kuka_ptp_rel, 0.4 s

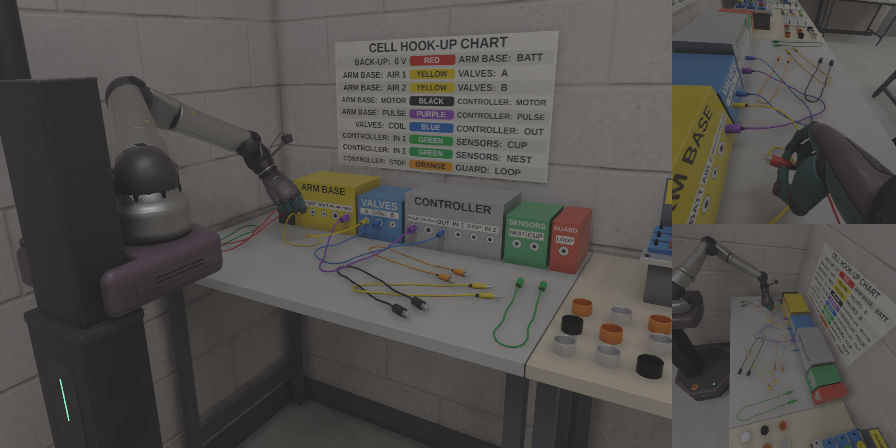R joints -56 69 -59 80 23 54 133, 626 99 91, 49 -1 -87, -38 -90 -20, 2, tips 17 34 106, 19 57 109, 6 45 63, -10 43 56, -22 42 51. Torso joints 695. Base. Camera -545 -827 509, 79 54 -29, 56 -83 -4

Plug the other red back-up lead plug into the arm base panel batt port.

PTP_REL {A1 6.20, A2 1.52, A3 7.37, A4 -4.46, A5 0.80, A6 -9.83, A7 -11.32}
GRIP(0.3)
